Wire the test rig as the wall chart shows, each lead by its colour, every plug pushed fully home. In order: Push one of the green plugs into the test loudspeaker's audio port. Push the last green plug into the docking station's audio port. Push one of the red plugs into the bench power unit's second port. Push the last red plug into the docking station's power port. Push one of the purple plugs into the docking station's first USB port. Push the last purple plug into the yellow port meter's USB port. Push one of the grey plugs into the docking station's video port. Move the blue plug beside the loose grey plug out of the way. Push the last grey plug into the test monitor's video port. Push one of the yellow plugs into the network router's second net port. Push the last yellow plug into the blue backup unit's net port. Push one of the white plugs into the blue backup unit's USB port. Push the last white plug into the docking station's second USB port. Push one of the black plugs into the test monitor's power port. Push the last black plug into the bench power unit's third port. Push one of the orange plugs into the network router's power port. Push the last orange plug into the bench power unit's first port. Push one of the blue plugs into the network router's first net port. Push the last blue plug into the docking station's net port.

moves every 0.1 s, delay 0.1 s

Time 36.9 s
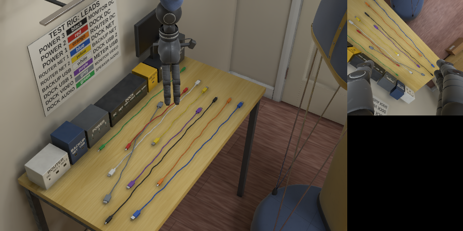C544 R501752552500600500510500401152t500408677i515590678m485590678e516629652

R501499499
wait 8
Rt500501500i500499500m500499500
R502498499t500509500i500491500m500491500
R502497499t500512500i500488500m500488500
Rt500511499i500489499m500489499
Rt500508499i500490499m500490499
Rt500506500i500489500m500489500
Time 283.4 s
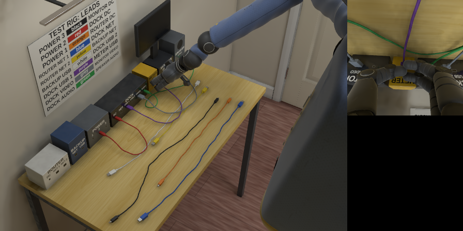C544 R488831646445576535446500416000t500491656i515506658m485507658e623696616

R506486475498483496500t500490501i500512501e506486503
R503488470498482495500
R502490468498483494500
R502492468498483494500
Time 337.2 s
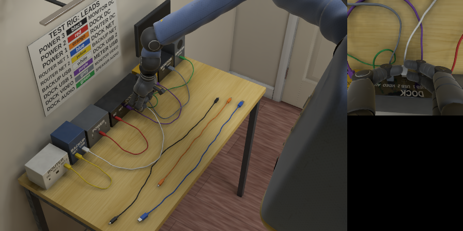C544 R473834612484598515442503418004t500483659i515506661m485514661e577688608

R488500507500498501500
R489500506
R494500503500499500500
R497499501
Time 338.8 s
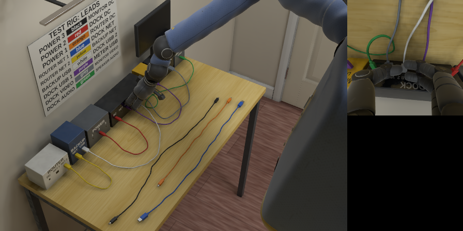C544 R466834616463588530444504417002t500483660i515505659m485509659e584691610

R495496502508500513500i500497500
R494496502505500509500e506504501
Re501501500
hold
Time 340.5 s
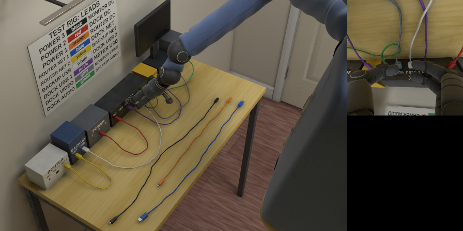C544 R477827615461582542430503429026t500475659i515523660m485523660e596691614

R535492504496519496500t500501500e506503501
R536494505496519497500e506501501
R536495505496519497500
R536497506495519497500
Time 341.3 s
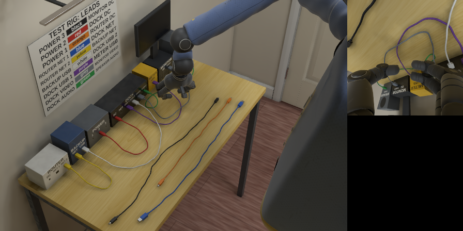C544 R508823620491590544402501478025t500476659i515523660m485523660e606692615

R536500507495519499500e513499502
R536501507495519499500
R535501507495519499500
R536502507495518500500
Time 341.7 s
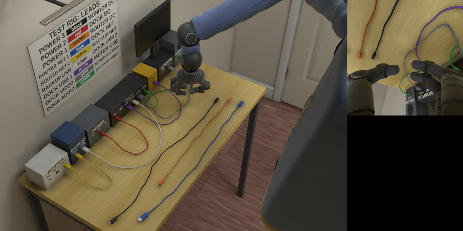C544 R524824623503593537400500506025t500476659i515523660m485523660e614691617

R535503507495518501500
R536506507495519501500
R533509506496519501500
R528510506496518502500
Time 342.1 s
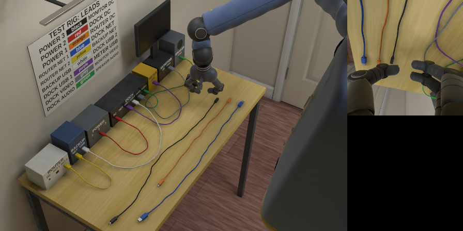C544 R540826626511595528406500534025t500476659i515523660m485523660e625692617

R522509504496517503500e516501500
R515506502497514502500
R508504500497510502500
R504502500498505501500
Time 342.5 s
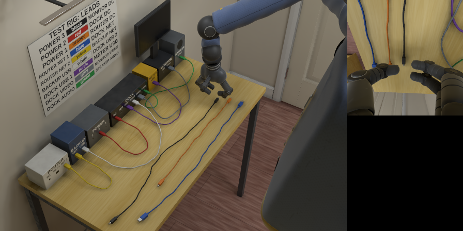C544 R550831628514597520418500557025t500476659i515523660m485523660e632693617

hold
hold
R501513498501494500500
R501526498501489500500
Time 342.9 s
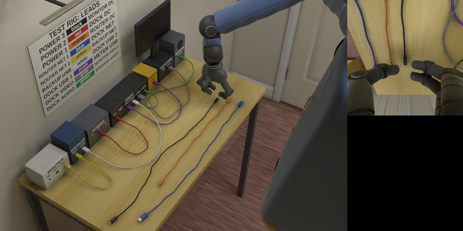C544 R551832628514597518420500560025t500476659i515523660m485523660e633693617

R501523498
R500513499
R500507498500499500500
R500503498
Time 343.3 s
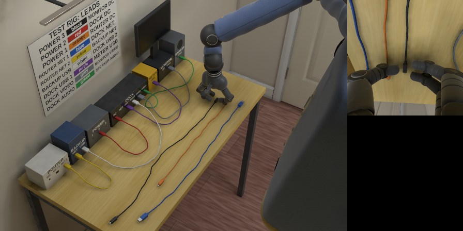C544 R552842628512597519415500552025t500476659i515523660m485523660e632697616

hold
hold
Rt500504500i500496500m500496500
Rt500505500i500495500m500495500
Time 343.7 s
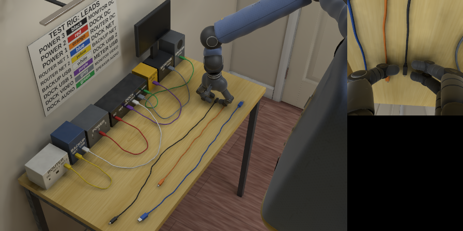C544 R552843628512597519414500552025t500476659i515523660m485523660e631698616

Ri500495500m500495500
Rt500503500i500495500m500495500
Rt500503500i500495500m500495500
Rt500503500i500495500m500495500
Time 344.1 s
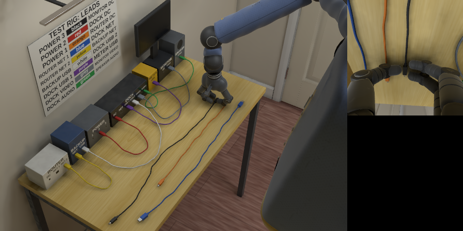C544 R552843628512597519414500552013t500481659i515517660m485517660e631698616

Rt500504500i500495500m500495500
Rt500504500i500495500m500495500
Rt500504500i500495500m500495500
Rt500499499i500495500m500499499
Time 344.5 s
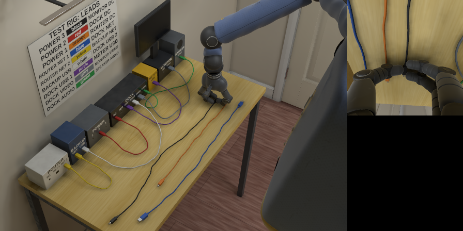C544 R552843628512597519414500552004t500485659i515511660m485512661e631698616

Rt500502498i500499499m500497498
Rt500505497i500497498m500495497
R500499499t500508496i500496497m500493497
hold
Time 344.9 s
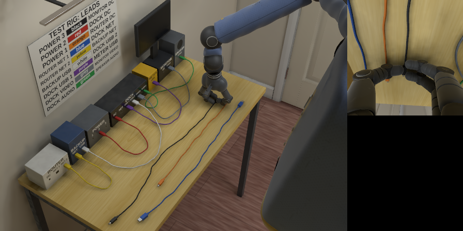C544 R552843628512597519414500552002t500485659i515509660m485511660e631698616

R500498499
R500496499
R500493499
R500489499i500496498
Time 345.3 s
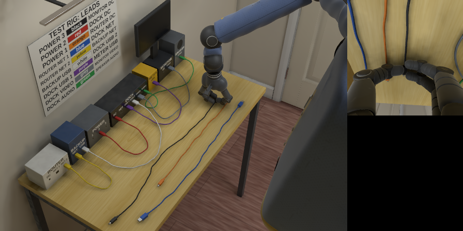C544 R551842628512597519414500552002t500486658i515508660m485512661e631698616

R501486498
R501484498e503492502
R500485498
R500491499
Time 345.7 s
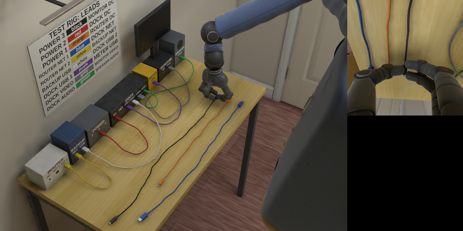C544 R551836628512597520414500552002t500486658i515509660m485512662e633695617

R500496499
hold
hold
R497491501500492500500
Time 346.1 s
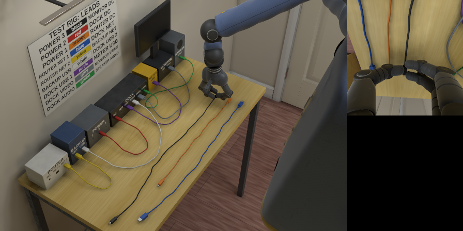C544 R551835628512597519414500552002t500486658i515509660m485512662e633694617

R493484505500484500500
R489481508500482500500
R485482509501482499500
R482483511501481499500
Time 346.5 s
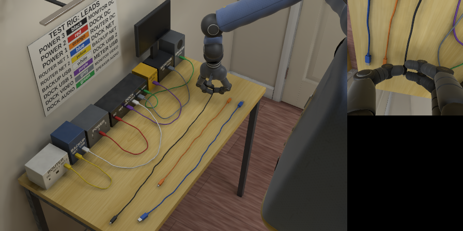C544 R548829631508597521405501531002t500486658i515509660m485512662e635691617

R481486512500481499500e495491502
R481488513501482500500e492493501
R480490513501482500500e494495501
R480493514501482500500
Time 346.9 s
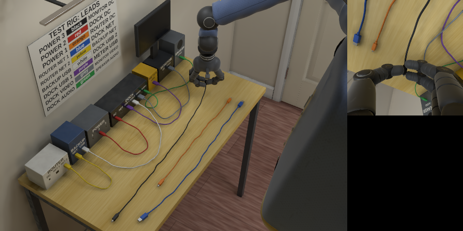C544 R539824637502597524400502503002t500486658i515509660m485512662e632688618

R480495515501481500500
R480497514501481500500
R480499514501482500500
R479500514501482500500
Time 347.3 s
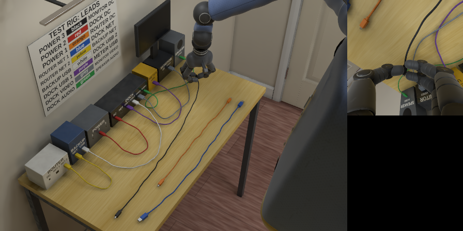C544 R530823645496597524403503475002t500486658i515509660m485512662e629687618

R479501514501481500500e485501499
R480502514501481500500e484501499
R479503513501482500500e483501499
R480506512501482500500
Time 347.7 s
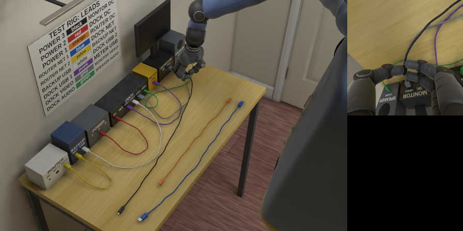C544 R520825652491597522415504448002t500486658i515509660m485512662e623686618

R480507513501482501500
R481508513501482501500
R483509512502481501500
R485508509502481501500
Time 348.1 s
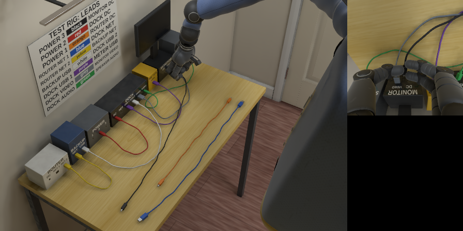C544 R511830658485597520432504426002t500486658i515509660m485512662e615688618

R488507507501483500500
R492504505501490500500
R495502502
R498500500
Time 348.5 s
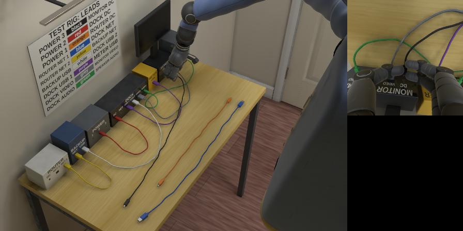C544 R506833661481597517449505414002t500486658i515509660m485512662e610689617

hold
hold
hold
R493499503501499501500
R487500506501499502500
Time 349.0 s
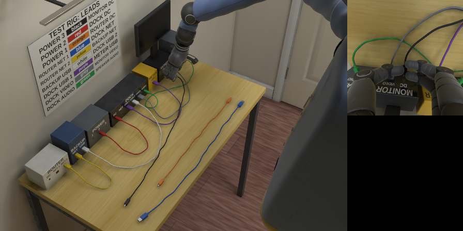C544 R506833661481597518448505415002t500486658i515509660m485512662e609690616

R489501505e484505496
R493500502
R496498501
R498498501
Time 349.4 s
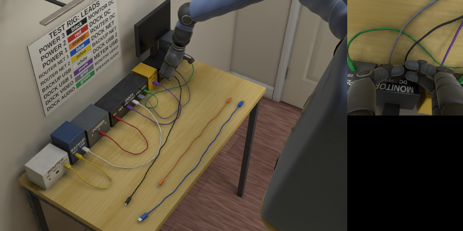C544 R501834664479596518449505414002t500486658i515509660m485512662e605691616

R497498502
R496498502
R496498501
hold
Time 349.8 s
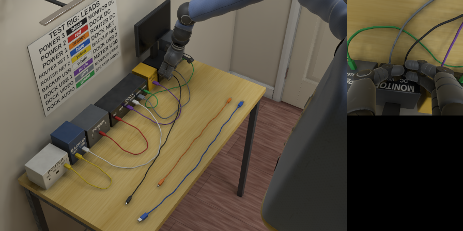C544 R500834665479596518449505414002t500486658i515509660m485512662e604691615

hold
R497497501504500504500t500506497
R496497501508500508500i500496498m500493496
R497497501510500510500t500505498i500497498
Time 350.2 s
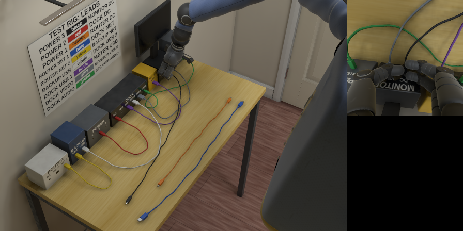C544 R500834665477595520449506414002t500486658i515509660m485512662e606691615

R495495501510499510500
R494494501509499510500
R495496501509500511500m500494497
R494495501508500512500t500505498i500498500m500494497
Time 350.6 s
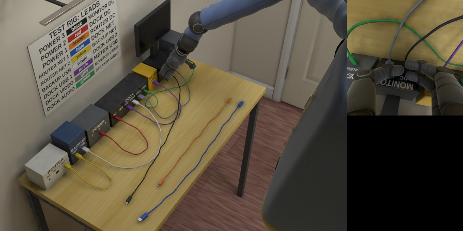C544 R499834665465588533449511415002t500486659i515508659m485512662e616693617

R494494502507499511500e514506499
R494494502504499507500t500504498e506504499
R494496502502500504500e499504499
R494496502501500502500
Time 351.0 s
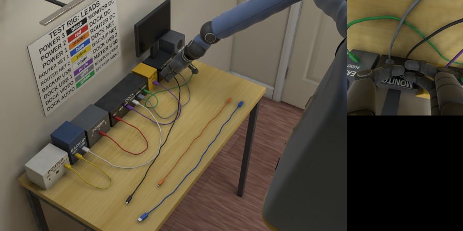C544 R499834666454579540448513416000t500487659i515508658m485507659e623695617

hold
Rt500505497i500497501m500499500
R498496500t500510494i500494498m500495497
R502497498t500512492i500492497m500494496
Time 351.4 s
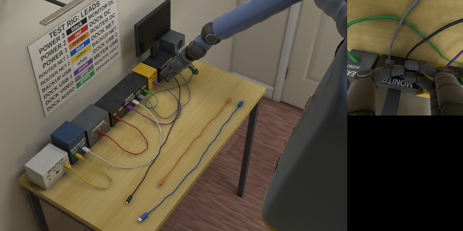C544 R499834666453578541448513416000t500487659i515508657m485506659e624695617

R503496497t500506495i500497499m500500499
R504495496t500495500i500507501m500512502
R505492495t500488500i500513501m500519503
R505489493500499500500t500487501i500514501m500517503
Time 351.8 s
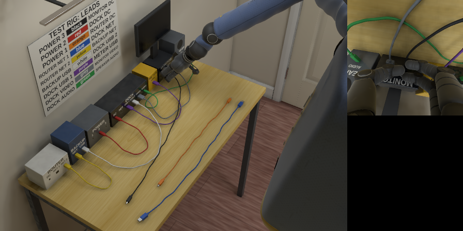C544 R499833665453578541448512416000t500487658i515511659m485506657e626694617

R503486482499494499500t500492501i500509501
R501485468498489498500t500497500m500505501
R498486458498486497500e506490502
R494489451497486497500e499490502
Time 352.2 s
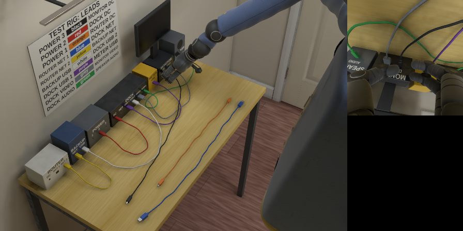C544 R501828658451579536455512412025t500475659i515523660m485522660e631691618

R492492449497486496500
R492493448498486496500
R492494448498485497500
R491495448497485497500e488498500
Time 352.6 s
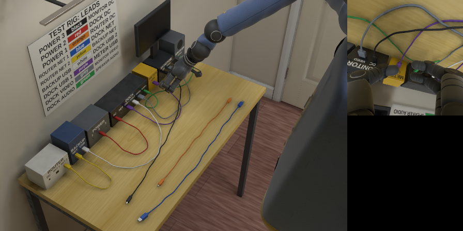C544 R498825636449583523475511404026t500475659i515523660m485523660e631687618

R490496448498486496500e482497500
R489496448498486496500e481498500
R490498448498486496500e481498500
R490496449499486496500
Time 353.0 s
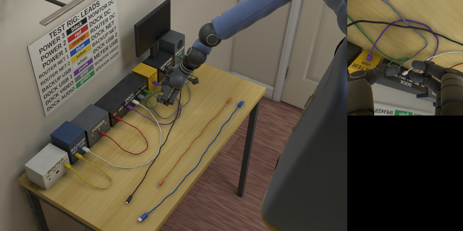C544 R493824613450586509497509400026t500475659i515523660m485523660e625686618

R490497448499485496500
R490498448499485496500
R489498449500486496500e468500496
R488498449500486496500e465499495
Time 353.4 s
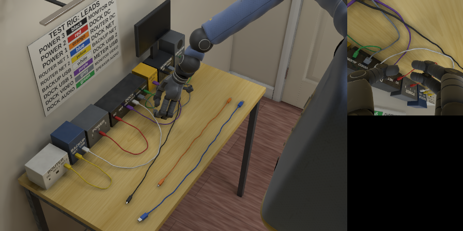C544 R488823590454589498520508402026t500475659i515523660m485523660e615685618

R488498449500486496500e465500494
R490499448500486496500e465501493
R490499448500486496500e462501491
R489499449500486496500e459500489
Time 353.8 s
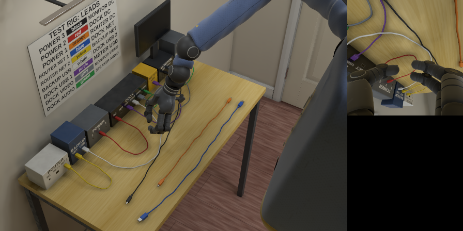C544 R483823568460591489540506409026t500475659i515523660m485523660e600685616

R489500449501486496500
R489500448501486496500
R489501448501486496500
R489502449502485496500e453501480
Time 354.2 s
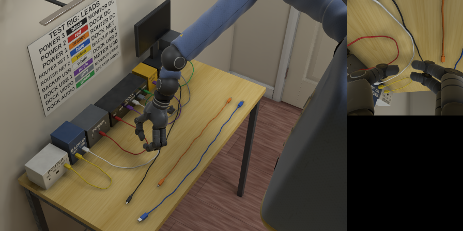C544 R478824545469593482559504420026t500475659i515523660m485523660e582685611

R489503449502485496500e451500477
R489503448502486496500e453502475
R489505448502486497500e454505472
R489506450503486497500
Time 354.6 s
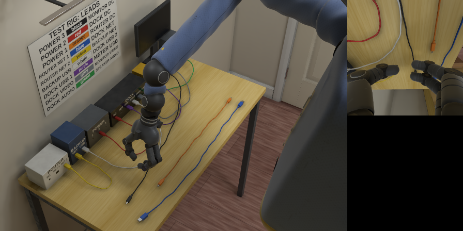C544 R472826523479595479576502435026t500475659i515523660m485523660e561686601

R492508457503486497500
R494509465503487497500
R496508477502489498500
R497506486502492499500
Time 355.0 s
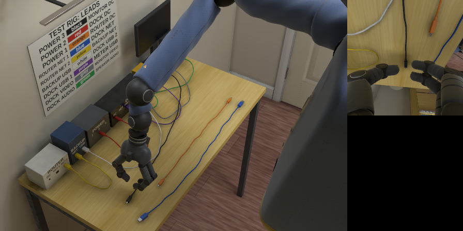C544 R468830504488597479588501452026t500475659i515523660m485523660e543688588

R499503494501496499500
hold
hold
R499513498e497510495
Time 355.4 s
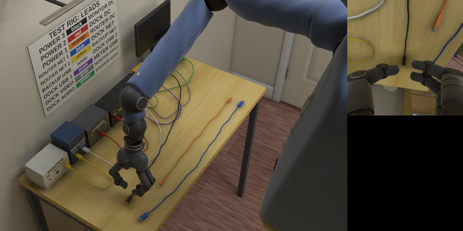C544 R467832501491597479591500459026t500475659i515523660m485523660e538688584

R497527497500502500500e495518491
R498525498
R499514499
R501507499501500501500
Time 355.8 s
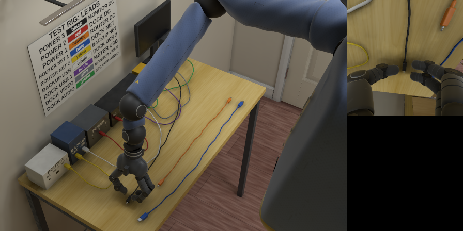C544 R466840500491597479591499458026t500475659i515523660m485523660e537694582

R501503498
hold
hold
R500499499t500506500i500496500m500496500
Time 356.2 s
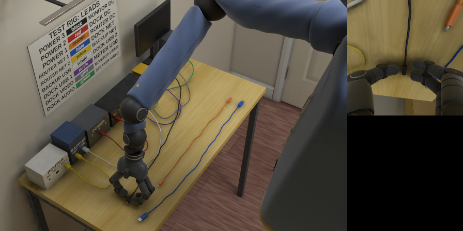C544 R467843500490597480591500458026t500475659i515523660m485523660e537695581

Rt500507500i500495500m500495500
Ri500495500m500495500
Rt500503500i500495500m500495500
Rt500502500i500495500m500495500
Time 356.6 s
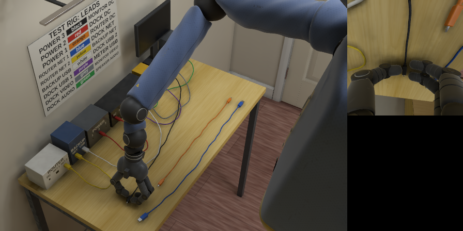C544 R467843500490597480591500458014t500482659i515518660m485518660e537695581

Rt500502500i500495500m500495500
Rt500503500i500495500m500495500
Rt500504500i500495500m500495500
Rt500504500i500495500m500495500
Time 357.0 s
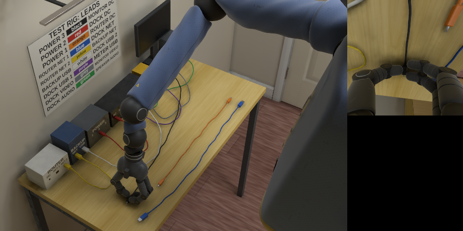C544 R467843500490597480591500458006t500484659i515513660m485512660e537695581

Rt500499500i500495500m500499500
Rt500501499i500499500m500498499
Rt500505497i500497498m500495497
R500499499t500505498i500498498m500496498
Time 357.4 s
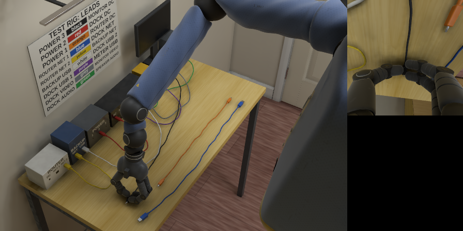C544 R467843500490597480591500458003t500485659i515509661m485511661e537695581

R500496499
R500493499t500505497i500497498m500495497
R500489499t500505497m500494497
R501487499t500506497
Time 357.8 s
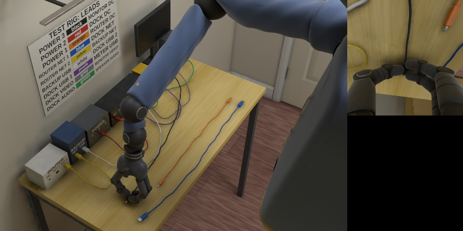C544 R466841500490597480591500458002t500486659i515509660m485512661e537695581

R501486499
R501486499t500506497i500496498m500493496
R500491498
hold
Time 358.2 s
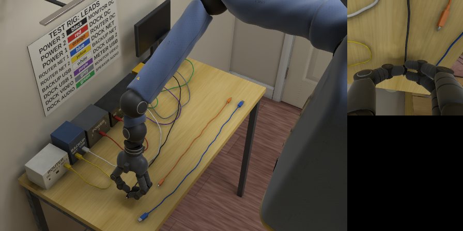C544 R467836500490597480591501458002t500486658i515509660m485512662e538691583

Rt500507496i500495497m500492495
hold
R500497500500501500500
R500491506500508500500
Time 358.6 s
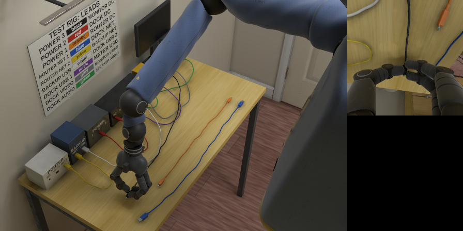C544 R467836500490597480591500458002t500486658i515509660m485512662e537691583

R499484513500515500500
R499481520499517500500
R499482524499517499500e517491516
R498485528500518499500
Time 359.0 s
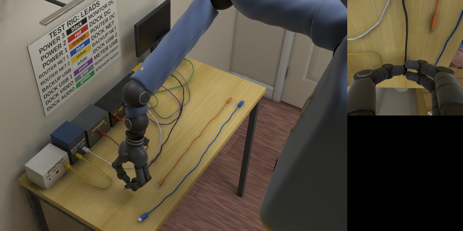C544 R466829508486597482579500439002t500486658i515509660m485512662e543689588

R497488528500518500500
R498491528500518500500
R498492530500518500500
R498494530500518500500
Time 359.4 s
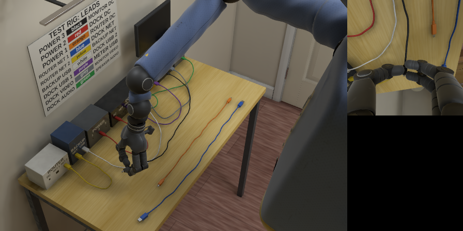C544 R465824521482597486559499420002t500486658i515509660m485512662e551687595

R498496530500518500500
R497497530500518500500e513500508
R497498530500518500500
R496498531500518500500
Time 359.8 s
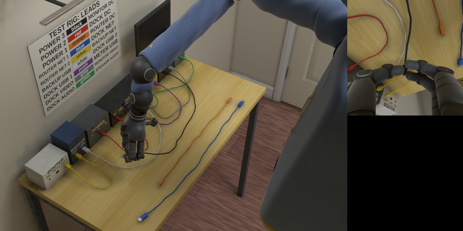C544 R464823535478597491535499406002t500486658i515509660m485512662e558687599

R497500531500517500500
R495500530500517501500
R494501530501518501500
R493502529501518500500
